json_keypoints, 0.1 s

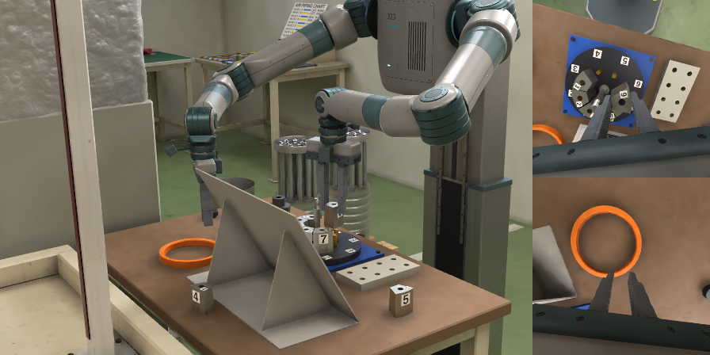R 671 -154 82, -1 0 -100, -38 -92 0, 28. L 447 89 133, 1 0 -100, -38 92 0, 37. Base. Camera 1532 1496 725, -51 -81 -28, -84 54 -3
{"right": {"points": [671.7, -154.5, 201.8, 679.7, -132.0, 81.8, 661.4, -176.0, 81.8]}, "left": {"points": [446.6, 88.8, 253.4, 436.5, 115.2, 133.4, 458.1, 62.6, 133.5]}, "base": [0.0, 0.0, 0.000]}

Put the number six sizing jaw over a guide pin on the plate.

{"right": {"points": [697.4, -195.9, 173.5, 706.3, -173.8, 53.6, 688.0, -217.8, 53.5]}, "left": {"points": [446.8, 88.6, 254.9, 438.5, 110.6, 134.8, 456.4, 66.8, 134.9]}}
